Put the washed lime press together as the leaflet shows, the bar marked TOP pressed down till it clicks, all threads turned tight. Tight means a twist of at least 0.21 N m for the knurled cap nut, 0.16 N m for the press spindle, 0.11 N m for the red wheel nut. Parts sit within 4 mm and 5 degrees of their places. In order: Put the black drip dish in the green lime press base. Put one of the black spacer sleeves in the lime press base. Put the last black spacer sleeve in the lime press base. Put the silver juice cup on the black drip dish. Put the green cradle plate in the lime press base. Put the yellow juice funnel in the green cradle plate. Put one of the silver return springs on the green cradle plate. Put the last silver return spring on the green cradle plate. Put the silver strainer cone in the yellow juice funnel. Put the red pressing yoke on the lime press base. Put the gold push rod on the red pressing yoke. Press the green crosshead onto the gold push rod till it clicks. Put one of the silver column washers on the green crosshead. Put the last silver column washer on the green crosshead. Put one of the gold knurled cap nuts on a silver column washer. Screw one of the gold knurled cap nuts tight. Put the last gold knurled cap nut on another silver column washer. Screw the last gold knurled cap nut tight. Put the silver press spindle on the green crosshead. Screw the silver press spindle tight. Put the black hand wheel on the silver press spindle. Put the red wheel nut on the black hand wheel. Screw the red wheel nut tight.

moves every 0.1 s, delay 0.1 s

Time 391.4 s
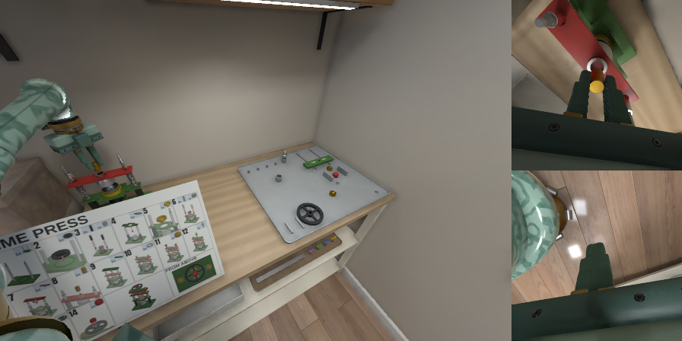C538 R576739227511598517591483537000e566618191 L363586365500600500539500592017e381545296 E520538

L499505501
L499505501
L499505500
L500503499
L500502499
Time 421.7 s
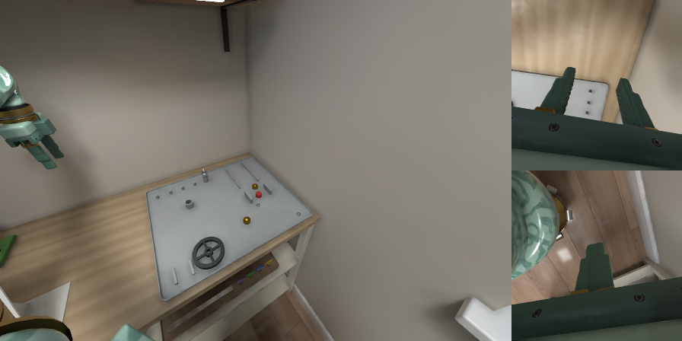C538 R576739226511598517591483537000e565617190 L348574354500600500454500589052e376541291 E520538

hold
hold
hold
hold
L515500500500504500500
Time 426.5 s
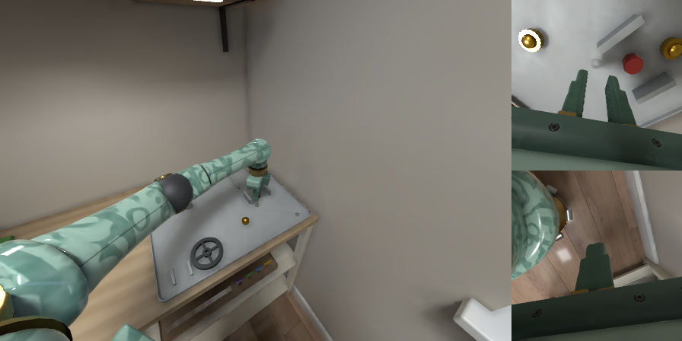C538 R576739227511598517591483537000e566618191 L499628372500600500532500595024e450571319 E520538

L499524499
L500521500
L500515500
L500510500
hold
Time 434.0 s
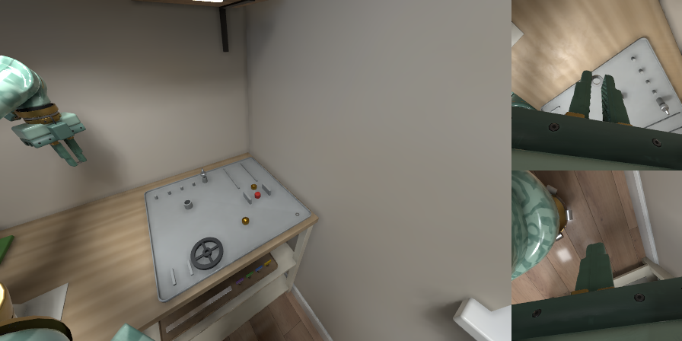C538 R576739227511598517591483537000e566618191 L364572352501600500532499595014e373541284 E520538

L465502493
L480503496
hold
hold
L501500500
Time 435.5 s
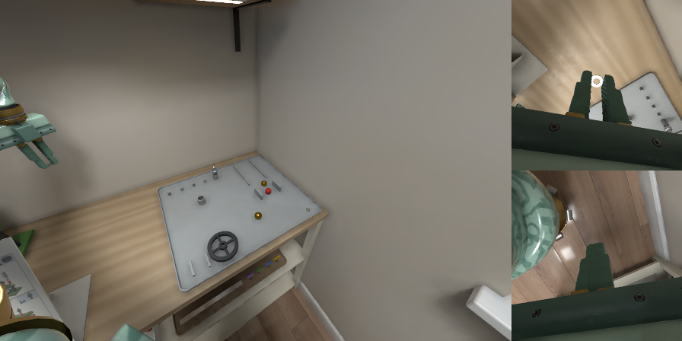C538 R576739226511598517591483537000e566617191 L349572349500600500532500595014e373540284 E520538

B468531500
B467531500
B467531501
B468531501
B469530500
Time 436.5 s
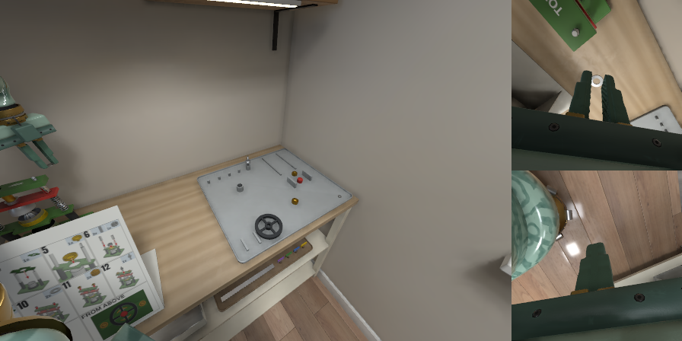C538 R576739227511598517591483537000e567618191 L349572349500600501532499595014e373540284 E520538

B488512500
B492507500
hold
hold
hold
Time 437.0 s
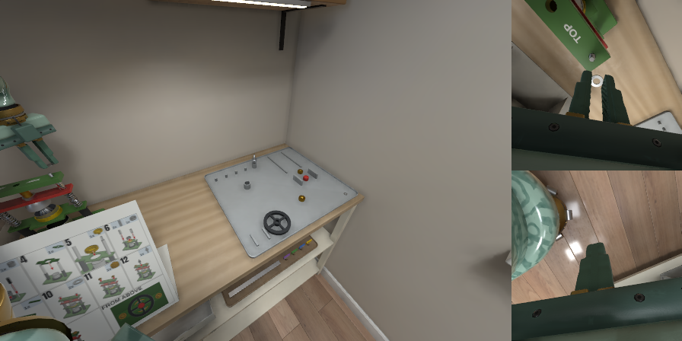C538 R576739227511598517591483537000e567618191 L349572349500600501532499595014e373540284 E520538

hold
hold
hold
hold
L497505496
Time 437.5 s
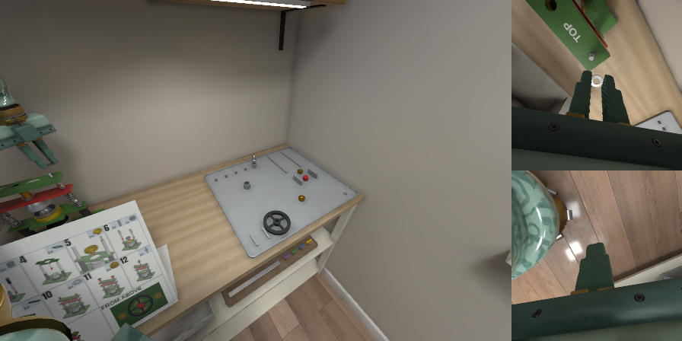C538 R576739227511598517591483537000e566618191 L349572349500600501532499595014e373540284 E520538

L494510492500499500500
L494508493
hold
hold
hold
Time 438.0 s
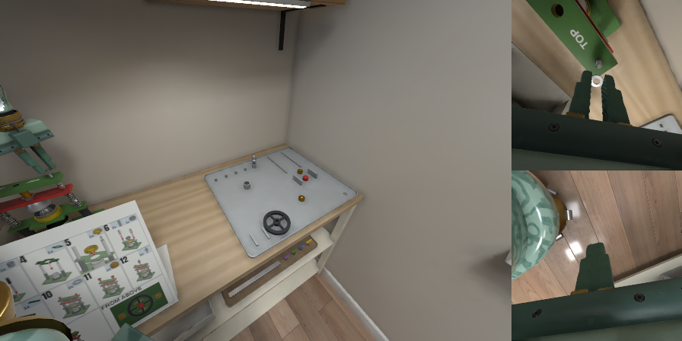C538 R576739227511598517591483537000e567618191 L348575347500600501531499595014e371539281 E520538

hold
L498500500
L497502501
L495503501
L495503501
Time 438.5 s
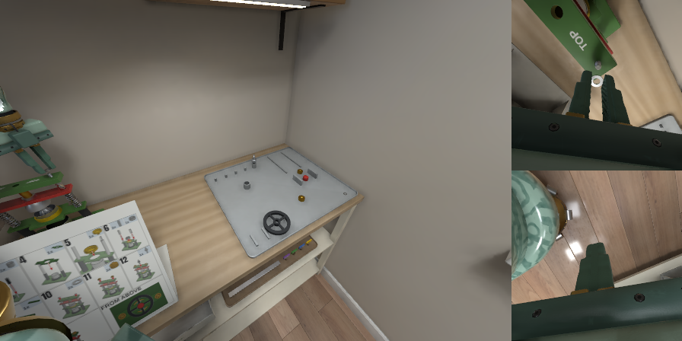C538 R576739227511598517591483537000e566618191 L347576347500600501531499595014e372540281 E520538

L496502501
L496503501
L497504501
L498505500
L500504499
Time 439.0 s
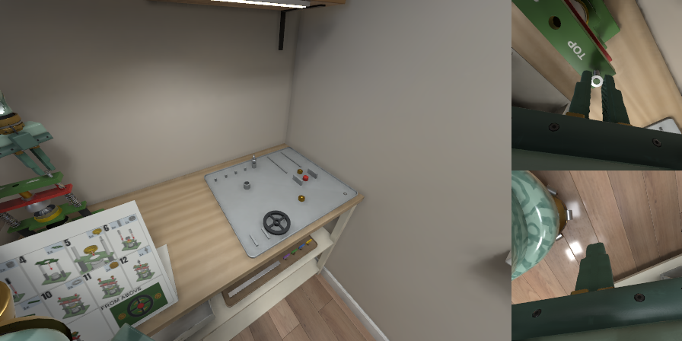C538 R576739227511598517591483537000e566618191 L345578347500600500531499595014e372541283 E520538

L500502499
L500501500
L500502500
L501503500
L500504499
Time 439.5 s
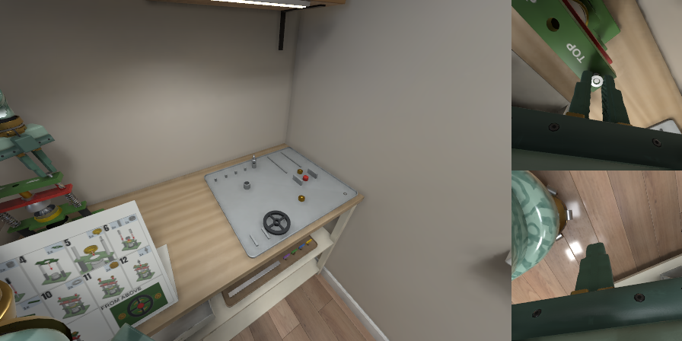C538 R576739227511598517591483537000e566618191 L344579347500600501531499595014e372540282 E520538

L500504500
L500504500
L501503500
L500502500
L500502499
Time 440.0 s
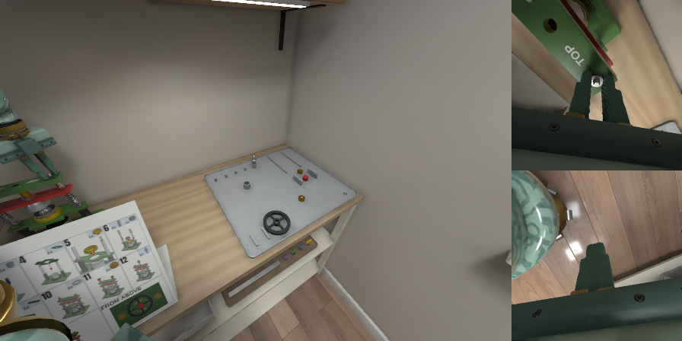C538 R576739227511598517591483537000e566617191 L345581347500600501531500595014e372540282 E520538

L500502499
hold
L500500500
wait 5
L500500499499500500514
hold
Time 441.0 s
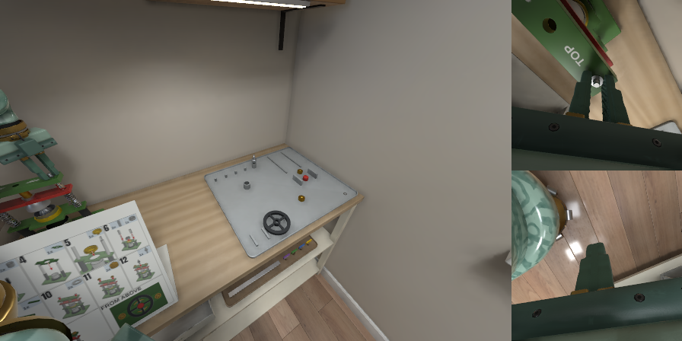C538 R576739227511598517591483537000e566618191 L345582348500600501531499595014e372540282 E520538

L500500500
hold
L500498500
L500492500
L500485500
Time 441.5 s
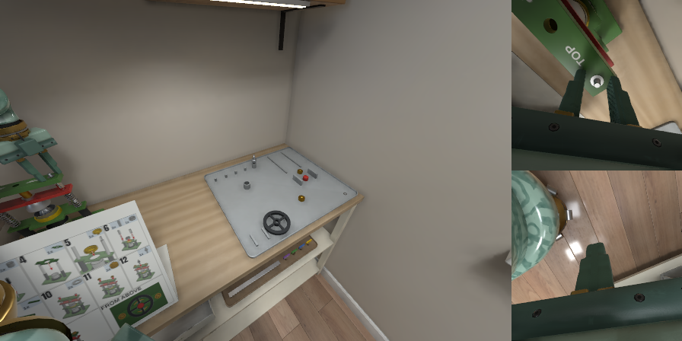C538 R576739227511598517591483537000e566617191 L344582347500600500531500595028e372541282 E520538

L500477500
L500475500500500501500
L500484500
hold
hold
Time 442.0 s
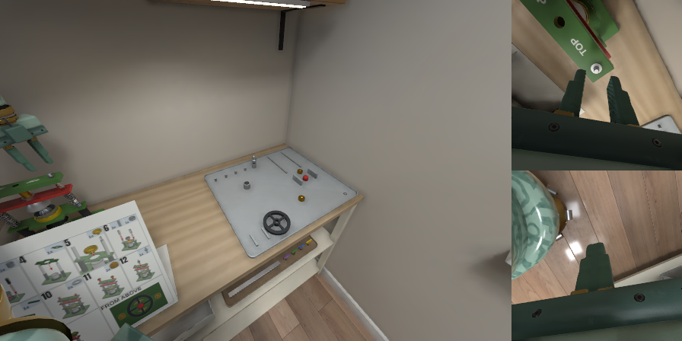C538 R576739227511598517591483537000e566617191 L344572347500600500531500595028e373541285 E520538

hold
L500499500
hold
B503498500
B507494500
B512489500
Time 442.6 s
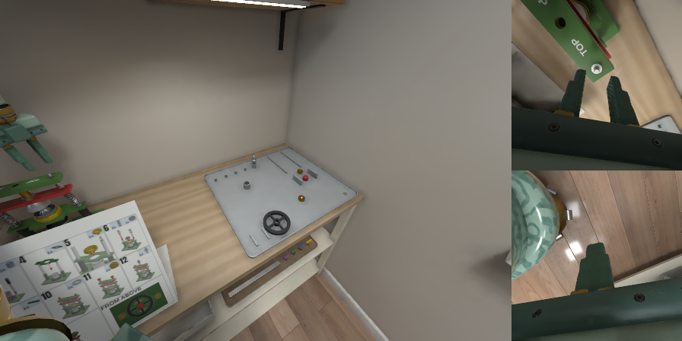C538 R576739227511598517591483537000e567618191 L344572347500600500531500595028e374541286 E520538

B517486500
B522482500
B526479500
B529475501
B532473501
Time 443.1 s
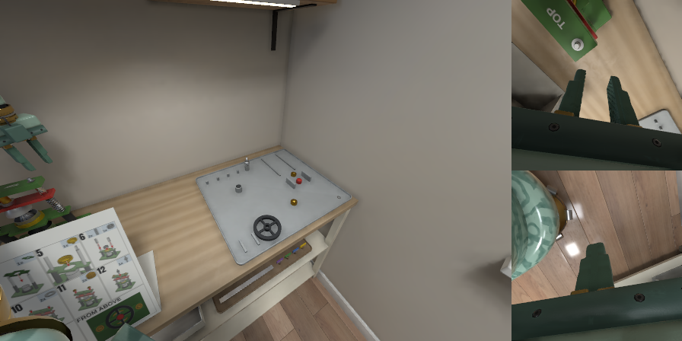C538 R576739227511598517591483537000e567618191 L344572347500600500531500595028e374541286 E520538

B534471500
B536469500
B538468500
B538468500
B538469500
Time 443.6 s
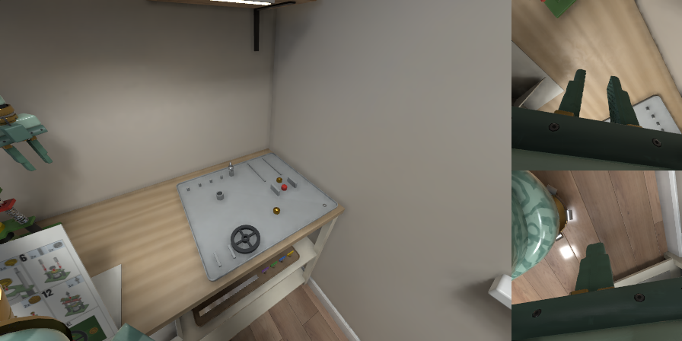C538 R576739227511598517591483537000e566618191 L344572347500600500531500595028e374541286 E520538

B536470501
B535471501
B532472500
B529475500
B526478500
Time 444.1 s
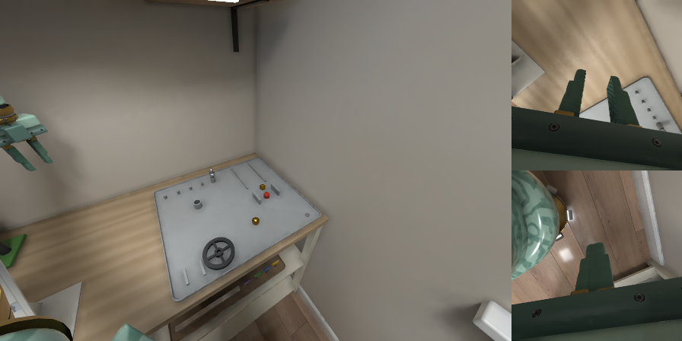C538 R576739227511598517591483537000e566617191 L344572347500600500531500595028e374541285 E520538

B522482500
B517486500
B513490500
B508493500
hold
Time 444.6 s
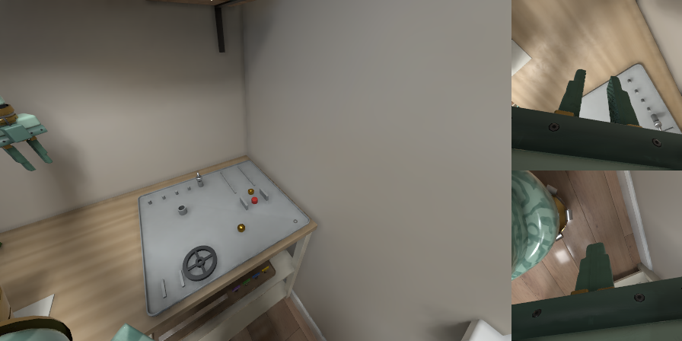C538 R576739227511598517591483537000e566617191 L344572347499600500531501595028e373541286 E520538

hold
hold
hold
hold
hold
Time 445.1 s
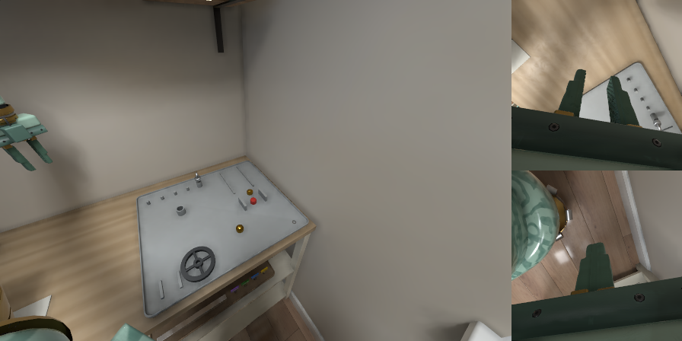C538 R576739227511598517591483537000e567618191 L344572347500600500531500595028e374541286 E520538

hold
L517501503500504500500
L535503506500508500496
L548508506500509500500
L554513506500507499500
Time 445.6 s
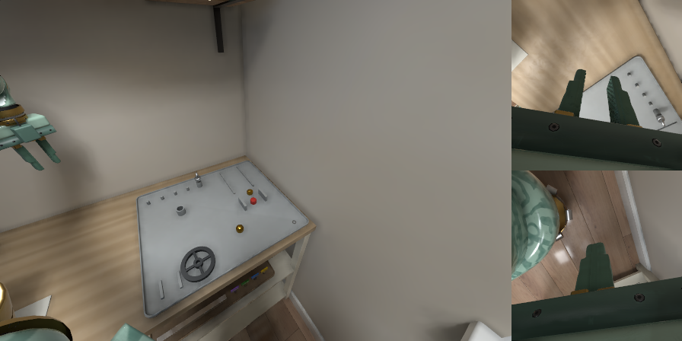C538 R576739227511598517591483537000e567618191 L351573349499600500536501593024e373540283 E520538

L556516506500506499500
L556517506500506499500
L556517505500506499500
L556517505500506499500
L557518504500505499500
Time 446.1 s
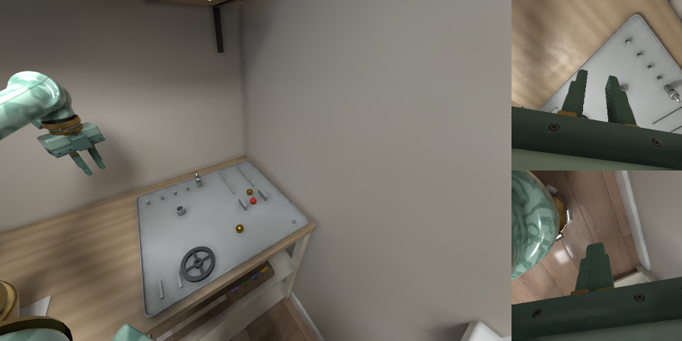C538 R576739227511598517591483537000e566618191 L379581352499600500547500588024e372541282 E520538

L557517504500505499500
L556517503500505499500
L556516503500505499500
L556516503500505499500
L556516502500505499500
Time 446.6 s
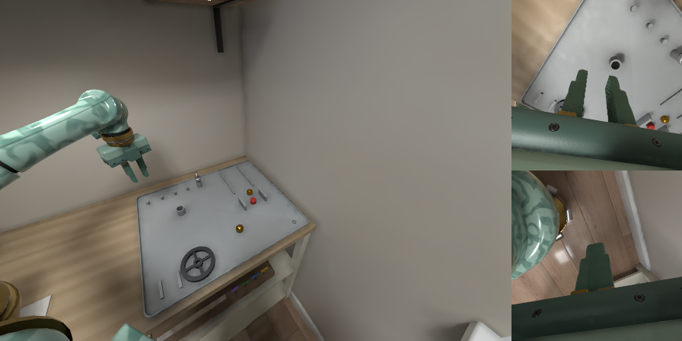C538 R576739227511598517591483537000e566618191 L408590355499600500555500584024e377548291 E520538

L556516502500505500500
L556516501500505500500
L556516501500505500500
L556516500500505499500
L556515500500505499500
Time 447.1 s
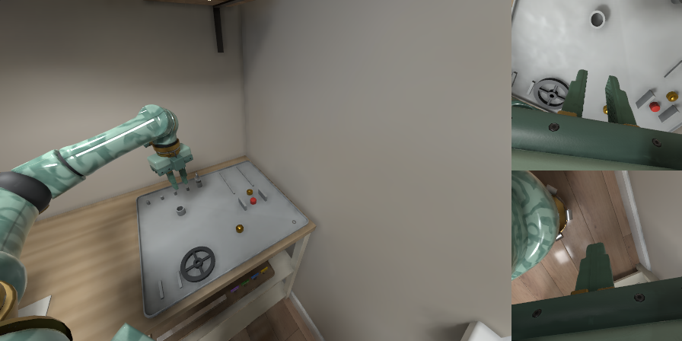C538 R576739227511598517591483537000e566618191 L438599356499600500562501578024e390557304 E520538

L556515499500505499500
L556515499501505500500
L556515498501505500500
L556515498501505499500
L556515498500505499500
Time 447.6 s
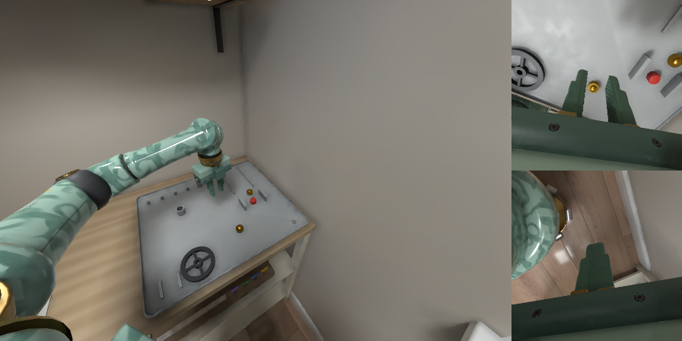C538 R576739227511598517591483537000e566617191 L467607356499600500569501572024e410565315 E520538

L556514497500505500500
L556514497501505500500
L556514496501505499500
L556515496501505499500
L556515495500505499500
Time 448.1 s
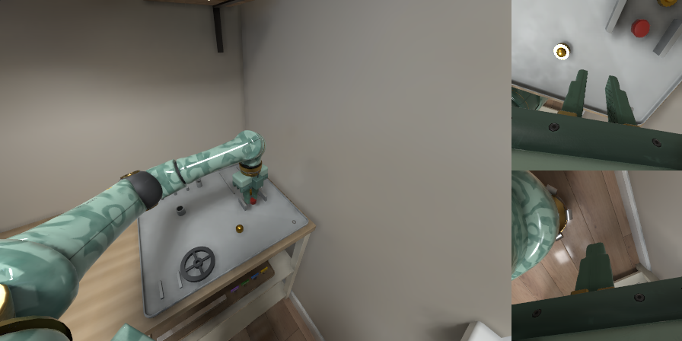C538 R576739227511598517591483537000e566617191 L497615355499600500575501566024e435570320 E520538

L556515495500506499500
L555516495501506499500
L553517494501506499500
L545519494501507499500
L535519495501507499500
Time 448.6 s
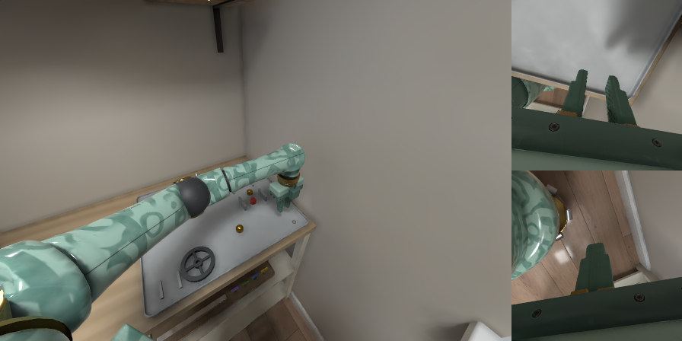C538 R576739227511598517591483537000e566617191 L525623353499600499582501558024e463572317 E520538

L519512498501505499500
L506504500
hold
hold
hold
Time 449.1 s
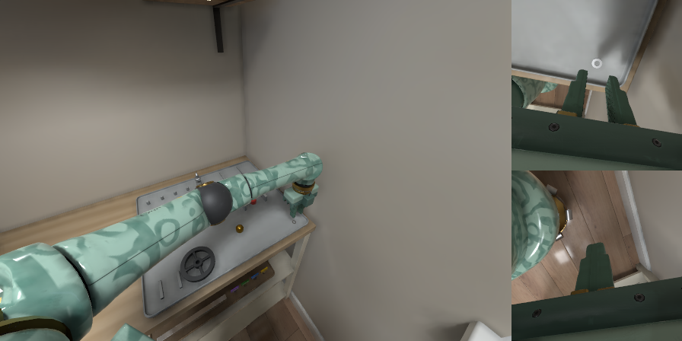C538 R576739227511598517591483537000e566618191 L535628351500600500586500552024e474571313 E520538

L500511500
L499521501
L499525500
L500520500
L500515500
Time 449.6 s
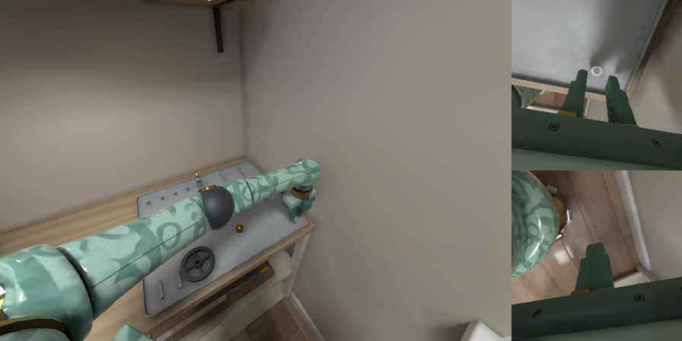C538 R576739227511598517591483537000e566617191 L535635352500600500586500552024e475573311 E520538

L500510500
L500505500
hold
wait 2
L499500500
L499501499
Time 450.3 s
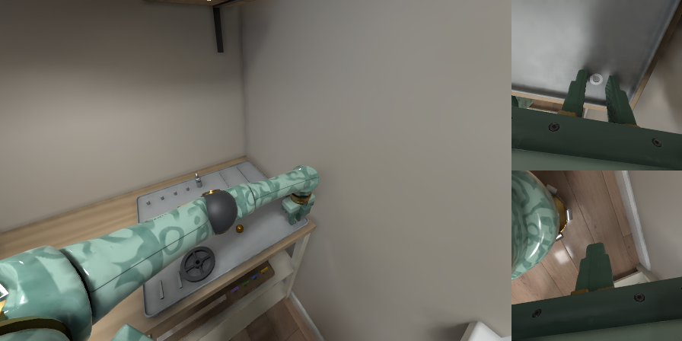C538 R576739227511598517591483537000e566618191 L535640352500600500586500552024e477574309 E520538

L500502499
hold
L500501500
hold
L500502500
L500502500
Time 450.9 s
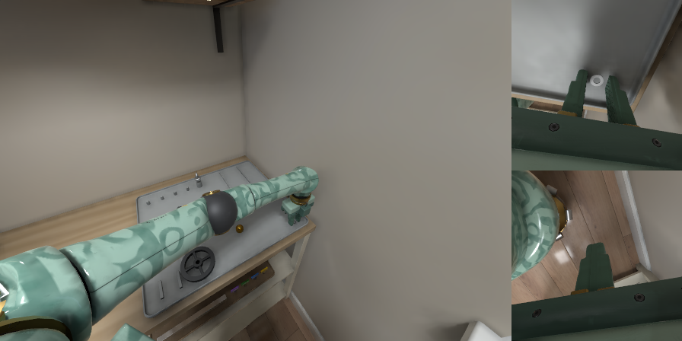C538 R576739227511598517591483537000e566618191 L535641352500600500586500552024e477575309 E520538

L500500500
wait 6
L499501500
hold
hold
hold
L500501500500500501497
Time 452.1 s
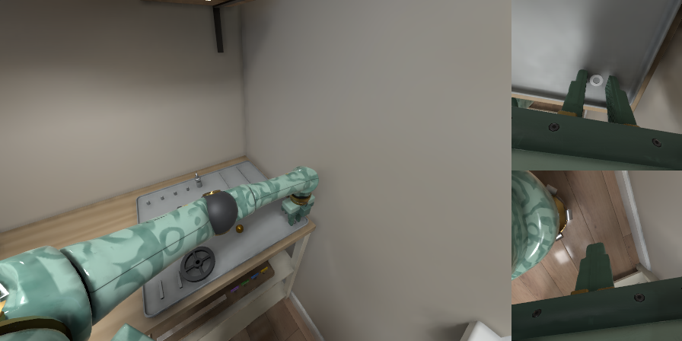C538 R576739227511598517591483537000e566617191 L535641352500600500586500552024e477575309 E520538

hold
L500501500500500500497
hold
L499501500500500500497
hold
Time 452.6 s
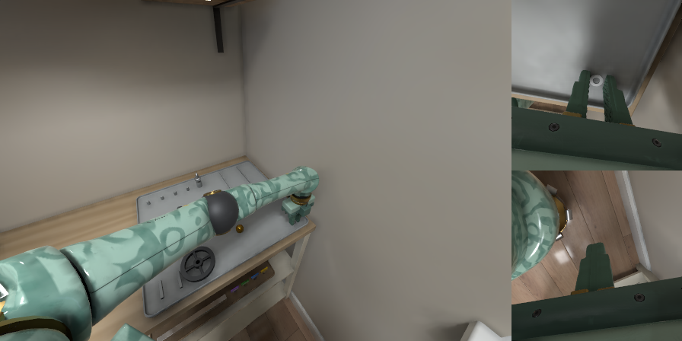C538 R576739227511598517591483537000e566618191 L535641352500600500586500552015e478574309 E520538

L500501499500500500497
hold
L500500499
L499496500500500500496
L499490500500500500508
L499483500
L500481500
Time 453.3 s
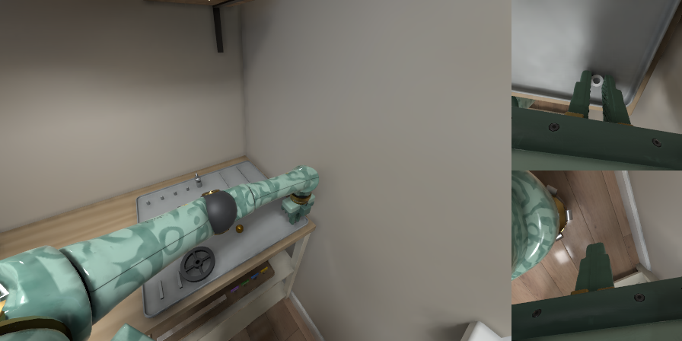C538 R576739227511598517591483537000e566617191 L535640352500600501586500552015e476575310 E520538

L500487500
hold
hold
L500500499
L498498499500500500505
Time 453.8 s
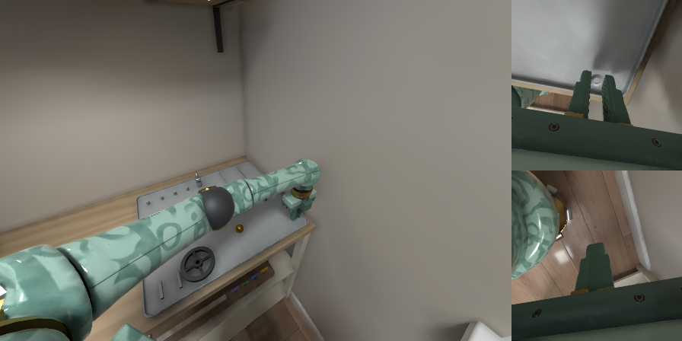C538 R576739227511598517591483537000e566617191 L535634352500600500586500552015e475573311 E520538

L484490501
L468480503499499500500
L455475504499498500500
L450474504
L448475504
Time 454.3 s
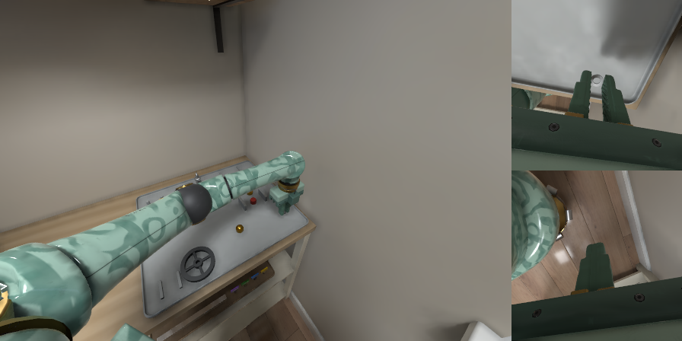C538 R576739227511598517591483537000e566617191 L521626353500600501585499553015e461575315 E520538

L447476503499499501500
L446477503
L445477503
L445478502
L446478502499499501500
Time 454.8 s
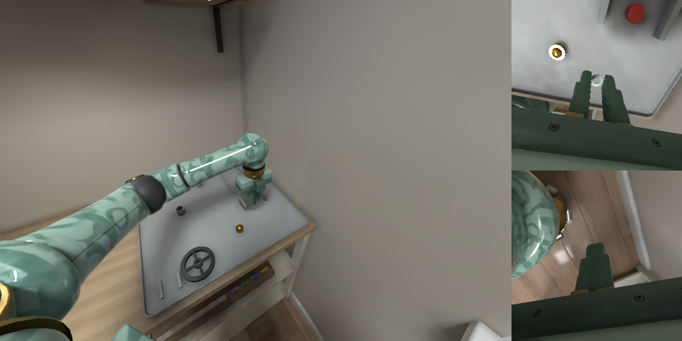C538 R576739227511598517591483537000e566618191 L494614354500600501584499554015e434572319 E520538

L446478502
L446478502499499500500
L445479501
L445480500499499500500
L445480500
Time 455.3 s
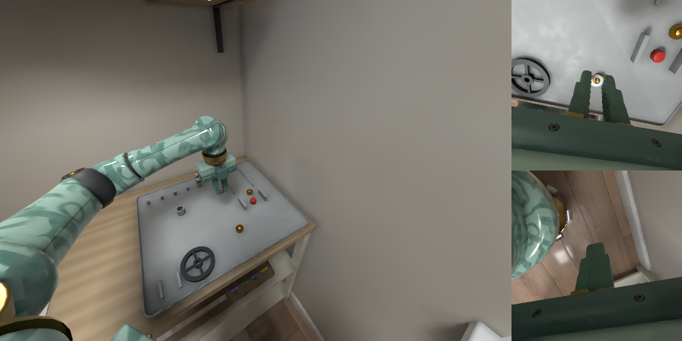C538 R576739227511598517591483537000e566618191 L466603355500600501583499555015e410564315 E520538

L445480500
L444480500499499501500
L444481499
L445481499
L445482499
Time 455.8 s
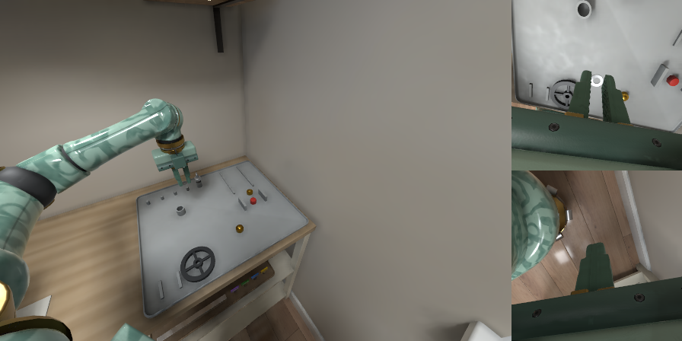C538 R576739227511598517591483537000e566618191 L437593355500600500583500556015e390555305 E520538

L445482499500499500500
L445483498
L445483498
L445483497
L445484497500499501500
